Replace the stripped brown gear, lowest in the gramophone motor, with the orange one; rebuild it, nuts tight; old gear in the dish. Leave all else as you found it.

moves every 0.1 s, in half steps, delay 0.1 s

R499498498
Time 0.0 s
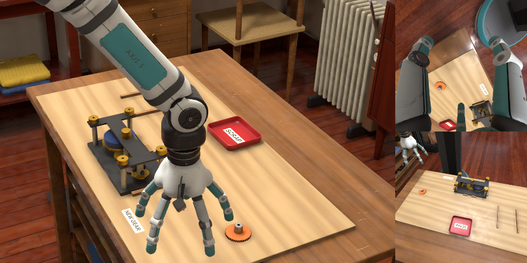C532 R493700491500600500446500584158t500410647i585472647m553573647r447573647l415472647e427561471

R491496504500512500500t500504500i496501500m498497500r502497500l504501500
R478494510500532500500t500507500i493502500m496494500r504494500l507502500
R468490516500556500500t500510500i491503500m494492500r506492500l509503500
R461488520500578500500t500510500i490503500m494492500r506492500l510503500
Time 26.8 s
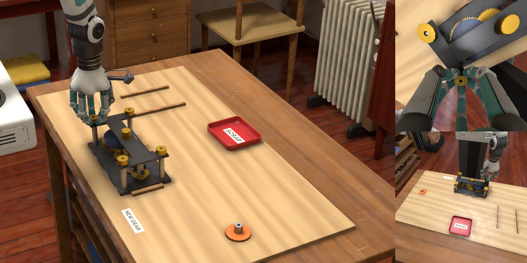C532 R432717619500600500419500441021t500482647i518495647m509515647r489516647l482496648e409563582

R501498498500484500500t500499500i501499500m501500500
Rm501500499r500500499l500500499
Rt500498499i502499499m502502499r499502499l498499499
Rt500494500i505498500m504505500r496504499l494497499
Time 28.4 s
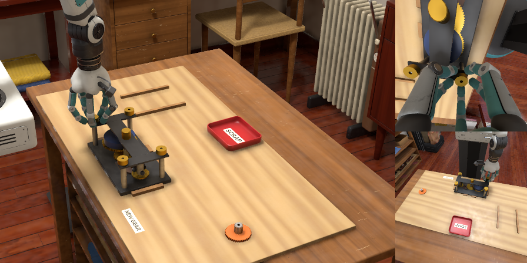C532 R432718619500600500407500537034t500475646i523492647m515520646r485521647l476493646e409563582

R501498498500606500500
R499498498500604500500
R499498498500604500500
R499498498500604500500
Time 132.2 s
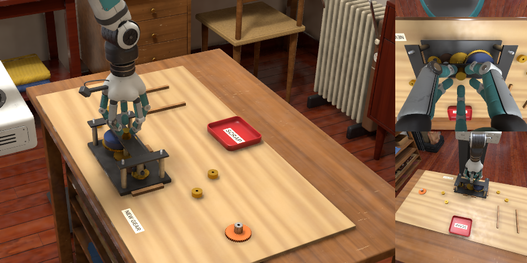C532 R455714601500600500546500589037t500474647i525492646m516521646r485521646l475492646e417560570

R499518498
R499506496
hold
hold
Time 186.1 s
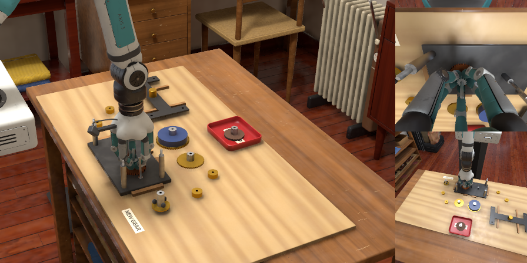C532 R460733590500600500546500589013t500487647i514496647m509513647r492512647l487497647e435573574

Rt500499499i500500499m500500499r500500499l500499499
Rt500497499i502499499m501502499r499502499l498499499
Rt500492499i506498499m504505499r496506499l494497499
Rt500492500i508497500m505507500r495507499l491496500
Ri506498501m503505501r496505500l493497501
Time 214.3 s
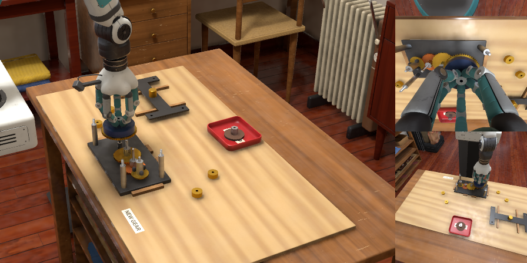C532 R449715612500600500546500589015t500485646i515495646m509513646r491513646l486496647e416563576

hold
hold
R499506498
R499518498
R498526499
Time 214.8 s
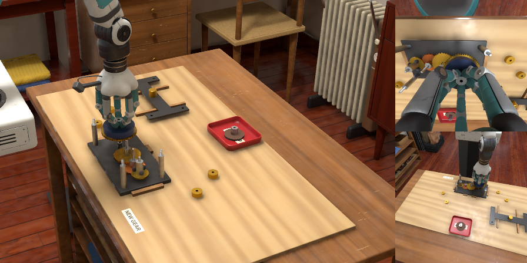C532 R449716612500600500546500589015t500485646i515495646m509513646r491513646l486496647e417563577

R499526498
R499520498i475513480m482476478l532507475
R499514498t500518489i480510486m486481485r517479483l525506483
R499506498t500506497i493504496m495493496r506492495l509502495
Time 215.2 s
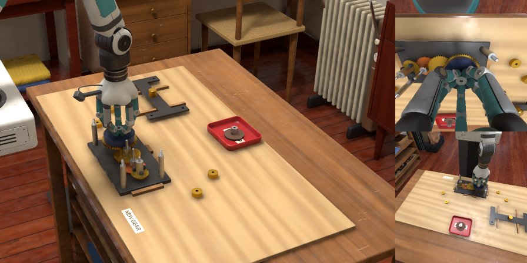C532 R449722612500600500546500589015t500485646i515495646m509513646r491513646l486496647e420567581

R499500498t500499500i500499500m501500500r499500500l499500500
hold
Rt500499499i500500499m500500499r500500499
Ri501500499m500500499r500500499l500500499
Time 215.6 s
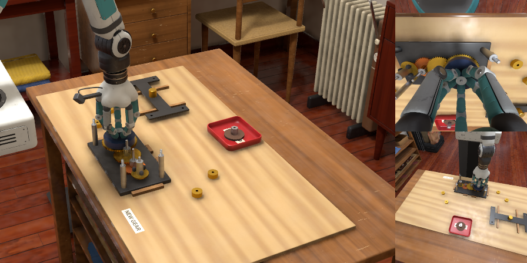C532 R449724612500600500546500589019t500483647i516494646m510514647r489515647l484495647e421568582

Rt500498499i503500499m501502499r499502499l498499499
Rt500493500i507498500m504505500r496505499l492497499
Rt500492500m505506500r496506499l492497499
Rt500495501m503504501r497504500l494498500
R501498498i502500501r499502501l498499501
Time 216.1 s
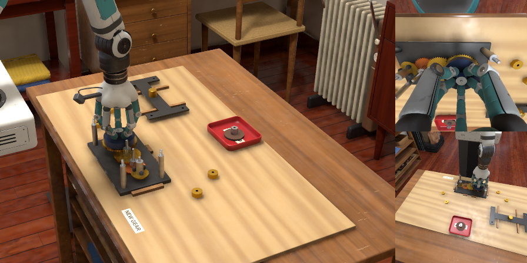C532 R449724612500600500546500589029t500477646i521493646m513518646r487518646l479494646e421568582

hold
hold
hold
R499484498
R499466498t500498500i501499500m501501500r499501500l499499500
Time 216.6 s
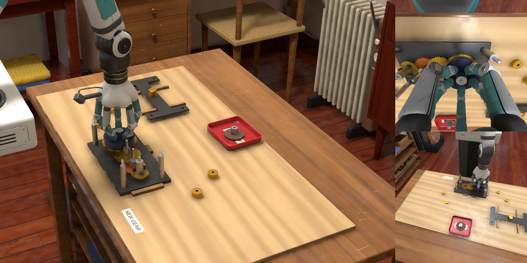C532 R449724612500600500546500589034t500476647i524493647m514520647r486520647l476493647e421568582

R499454502i502499500l498499500
R502452507
R507456527m501501500
R512466551
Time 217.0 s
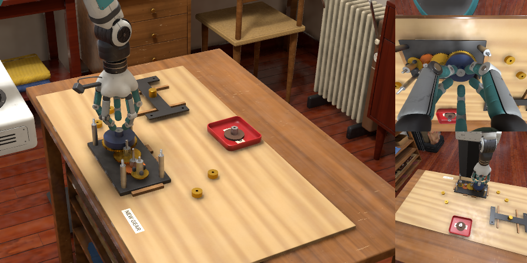C532 R449715613500600500546500589036t500474647i525492647m515521647r485521647l475492647e416563577

R518478576
R522490592
R522502596
R522508596
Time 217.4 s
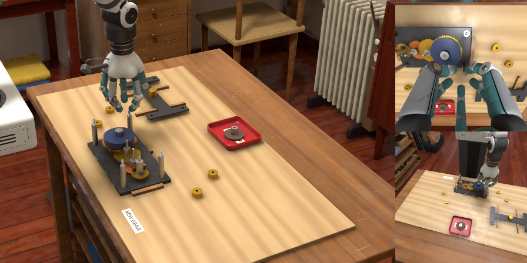C532 R453710629500600499546500589037t500474647i525492647m516521647r485521647l475492647e415565582

R522512596
R522514596
R523518594
R523520594
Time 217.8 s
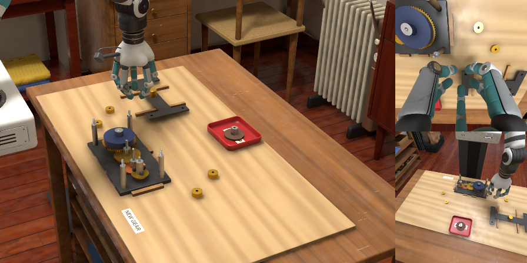C532 R457713647500600499546501589037t500474647i525492647m516521647r485521647l475492647e419575593

R521522593
R521524593
R520524589
R520524583
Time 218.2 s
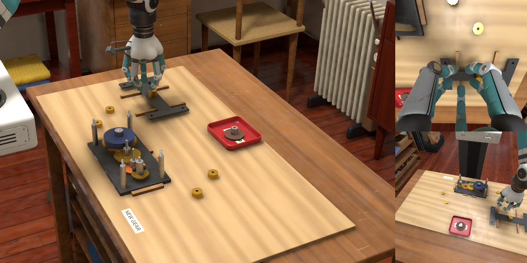C532 R463718671500600499546501589037t500474647i525492647m516521647r485521647l475492647e422590605

R515522563
R508516538
R504506516
hold
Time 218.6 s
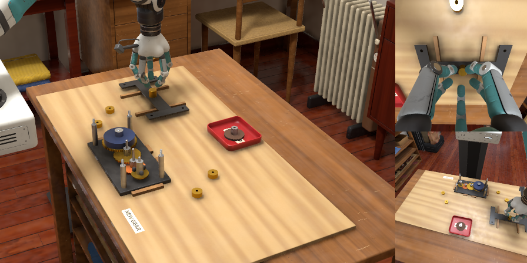C532 R466724685500600499546501589037t500474647i525492647m516521647r485521647l475492647e424604612

hold
hold
R499512498
R499526498
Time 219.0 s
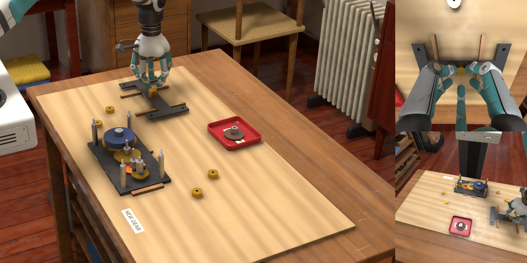C532 R466724686500600500546500589037t500474647i525492647m516521647r485521647l475492647e424604612

R499538496
R499538496
R499532498
R501518498
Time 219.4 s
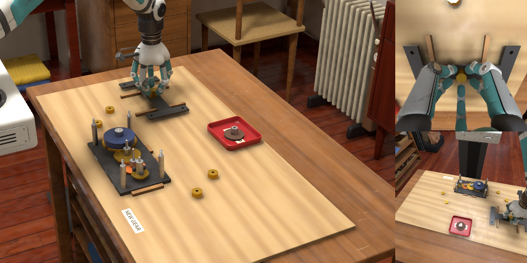C532 R466731686500600499546501589037t500474647i525492647m516521647r485521647l475492647e425609614

hold
R499498498
Rt500502500i498501500m499498500r501498500l503501500
R499498498t500505500i495502500m497496500r503496500l506502500
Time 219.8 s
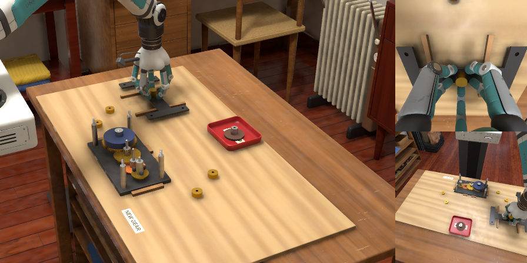C532 R466734686500600500546500589037t500474647i525492647m516521647r485521647l475492647e425611614

Rt500505500m497496500r503496500
Rt500505500i495502500m496495500r503495500l506502500
Rt500505500i495502500m496495500r503495500l506502500
R499498498t500505500i495501500m496495500r503495500l506502500
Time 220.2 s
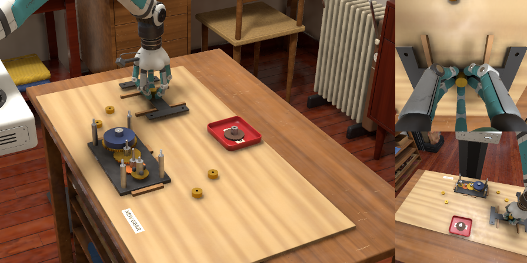C532 R466734686500600500546500589027t500479647i521493647m513518647r487517647l480493647e425611614

Rt500505500i494501500m496495500r504495500l506502500
Rt500501500i498500499m498498499r502498499l503501499
Rt500509494i487504492m491488491r509489491l514505491
Rt500518488i476508483m484479482r516479482l526509481
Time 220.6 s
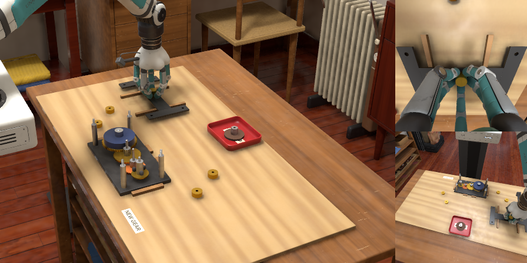C532 R466734686500600500546500589021t500482648i518494648m511515648r489515648l483494649e425611614

Rt500523484i469510476m480473475r520473475l532511474
Rt500522486i470510478r519474477l531511476
hold
Rm481474477
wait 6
R499484498
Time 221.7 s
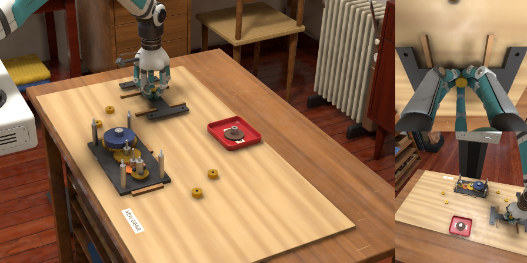C532 R466734686500600500546500589018t500484646i516495646m510514646r490513646l485495647e425611614

R499472496
R498452491
R496438478
R493432452
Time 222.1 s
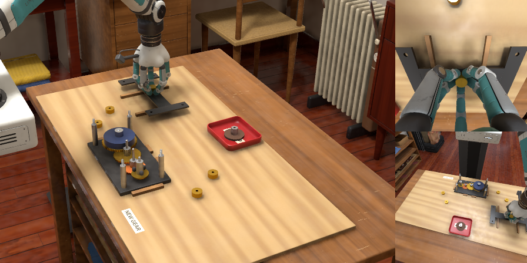C532 R466730685500600500546500589018t500484646i516495646m510514647r490513646l485495647e425607613

R492434427
R488444411
R486452404
R487460401
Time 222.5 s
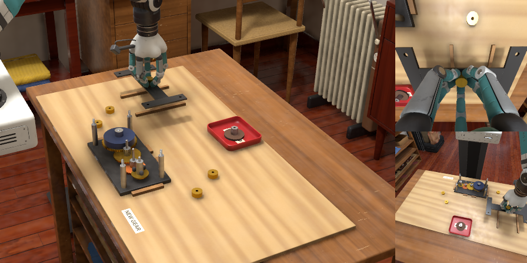C532 R464718672500600500546500589018t500484646i516495646m510514647r490513646l485495647e423589604

R487462401
R485466400
R485470400
R486474398
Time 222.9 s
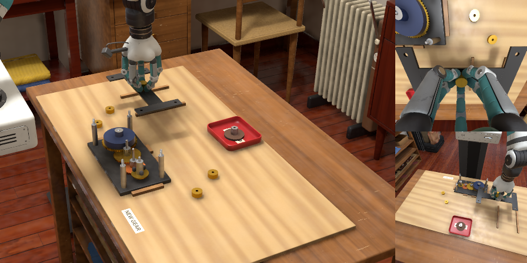C532 R461711650500600500546500589018t500484646i516495646m510514647r490513646l485495647e420575592

R486476396
R486480396
R486482396
R484488396
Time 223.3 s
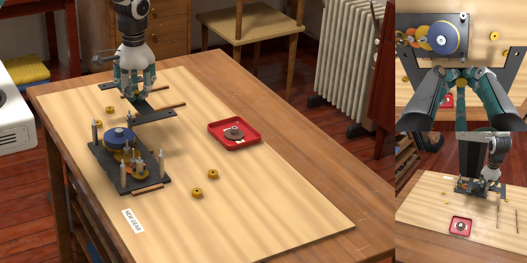C532 R458706628500600500546500589018t500484646i516495646m510514647r490513646l485495647e416564579

R486492398i472510479m480474476r520475477
R487502409
R489510424
R492518450
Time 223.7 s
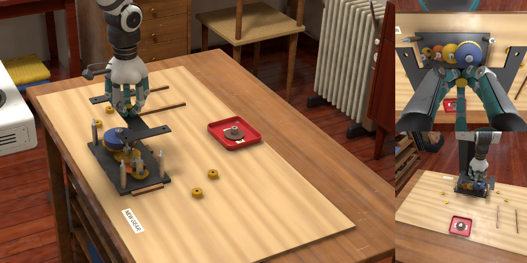C532 R456706610500600500546500589018t500484646i516495646m510514646r490513646l485495647e414559569

R496518476
R500510492
hold
R499494498
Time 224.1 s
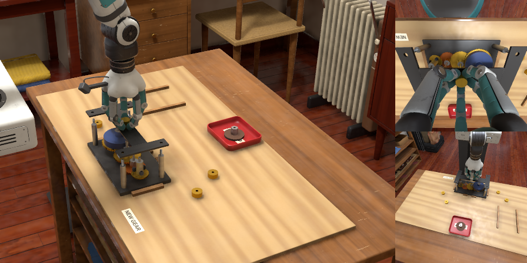C532 R455710601500600500546500589018t500484646i516495646m510514647r490513646l485495647e416559568

hold
R499496498
R499502498500502500500
R498508499
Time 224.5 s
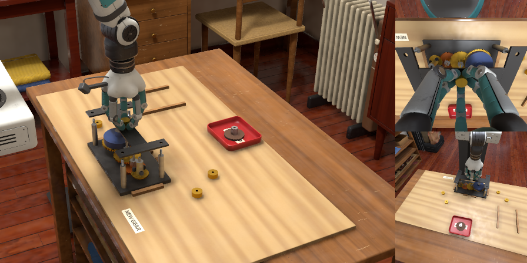C532 R455710601500600500546500589018t500484646i516495646m510514647r490513646l485495647e416559568

R500512500500502500500
R501512498
R499510496
R499508498
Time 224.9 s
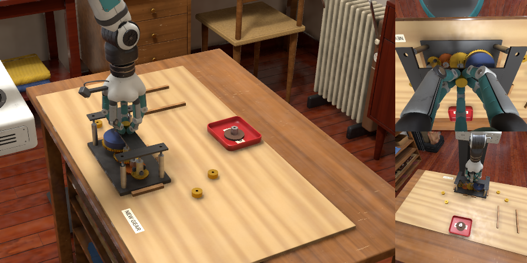C532 R455714601500600499547501588018t500484646i516495646m510514647r490513646l485495647e418561570

R499504498
hold
hold
hold
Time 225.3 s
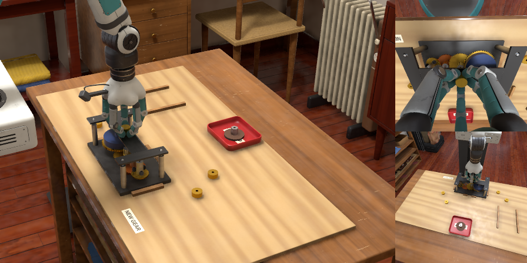C532 R455716601500600499547500588018t500484646i516495646m510514647r490513646l485495647e419562571

R501500498
R501504498
R499506498
R499508498t500516491i478508485m483480483r516480484l524508483
Rt500506497i492503496m494493495r506493495l509503495
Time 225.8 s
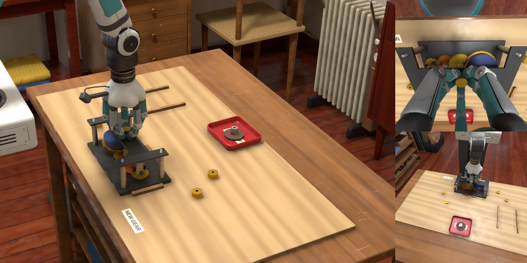C532 R455717601500600499547501588018t500484646i516495646m510514647r490513646l485495647e420563572

R501500498t500499500i501500500m501500500r500501500l499500500
hold
Rm500501500r500501500
Rt500500499i500500499r500500499l500500499
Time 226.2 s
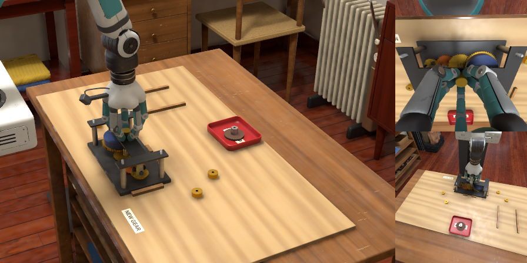C532 R455718601500600500547500588022t500482646i518494647m512515647r489515647l483494647e421563573

Rt500498499i502499499m501502499r499502499l498499499
Rt500493499i507498499m504506499r496506499l492497499
Rt500491500i508497500m505508499r495508499l490497499
Rt500494501i505498501m504506500r496505500l493498500
Rm502503501r498502501l497499501
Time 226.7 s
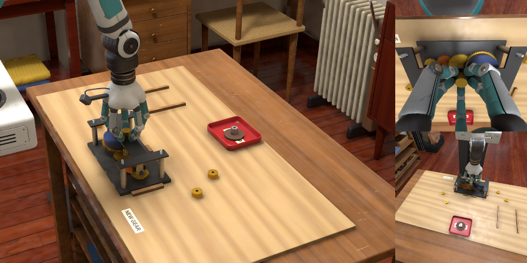C532 R455718601500600499547500588029t500478645i521493645m513518646r487518646l479493646e421564573

Rm500500501r500500501l500500501
R499498498
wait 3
Rm500499500
R499500498
hold
hold
R499484498
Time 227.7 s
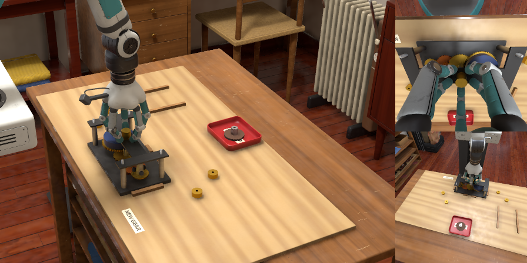C532 R455718601500600500547500588037t500473646i525492646m515521646r484521646l475492647e421563573

R499466498500498500500i501500500
R499456498m500501500
R497458503500498500500
R487468525500496500500
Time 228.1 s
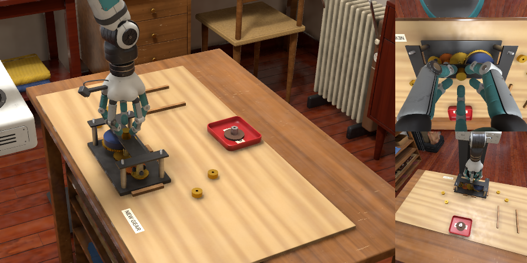C532 R454711601500600500546500589037t500473646i526492646m516521646r484521646l475492647e417560569

R471482550
R456496573500496500500
R450504588
R446514593502498501500
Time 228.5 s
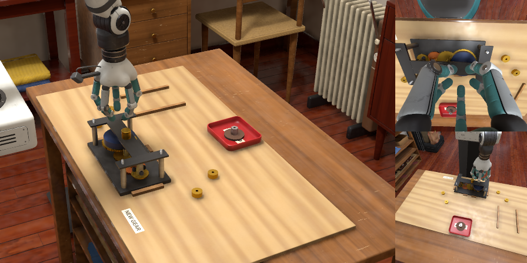C532 R448709613501600499544501590038t500473646i526492646m516522646r484521646l475492647e412559572

R446522593502496501500
R447530591
R450538588501498502500
R455550577501496502500
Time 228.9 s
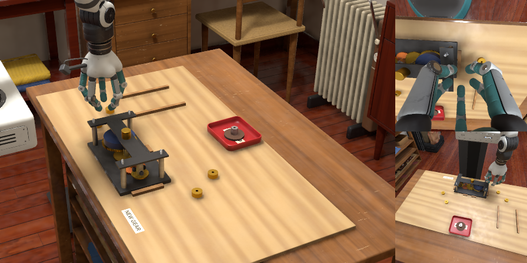C532 R436714634501600499542501591038t500473646i526492646m516522646r484521646l475492647e409564585

R463558564502496501500
R476554541
R487542517
R497522503
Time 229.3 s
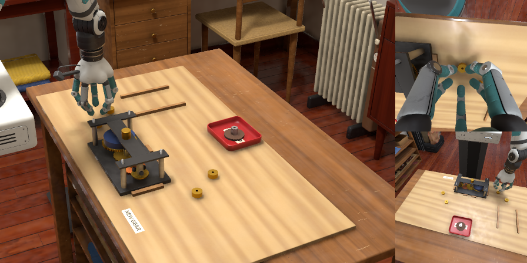C532 R429726646500600499540501592038t500473646i526492646m516522646r484521646l475492647e408574598

R499506498
hold
hold
hold
hold
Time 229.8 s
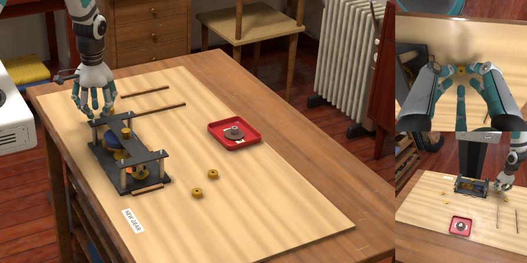C532 R429728646500600499540500592038t500473646i526492646m516522646r484521646l475492647e409577600

R501512498
R502526499
R502536499
R501538498
